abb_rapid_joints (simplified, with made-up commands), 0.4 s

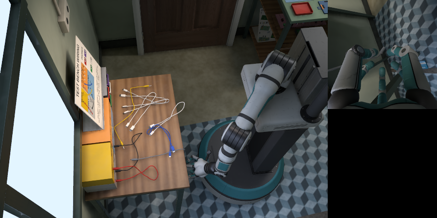R joints -50 98 88 75 -44 -122, 425 170 583, 58 -36 -73, -1 90 -44, 46, tips 0 -31 146, 30 -9 147, 18 25 147, -18 25 147, -29 -9 147. Torso joints 796. Base. Camera 628 781 2360, -5 -49 -87, -99 11 0
MoveAbsJ [-49.6,98.1,88.0,75.2,-43.9,-122.0], v10, fine, tool0;
g_MoveTo 45.8;
Set_thumb [0.0,-30.7,146.4];
Set_index [29.8,-9.3,146.6];
Set_middle [18.2,25.3,146.5];
Set_ring [-18.2,24.7,146.7];
Set_little [-29.0,-9.1,146.8];
Set_torso [795.8];
Set_base [0.0,0.0,0.0];

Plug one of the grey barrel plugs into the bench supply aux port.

MoveAbsJ [-44.9,98.0,85.6,76.2,-43.2,-127.7], v80, fine, tool0;
g_MoveTo 45.4;
Set_index [29.9,-9.3,146.5];
Set_middle [18.3,25.4,146.5];
Set_ring [-17.7,24.6,146.7];
Set_little [-29.2,-9.2,146.8];
Set_base [0.2,0.0,0.0];
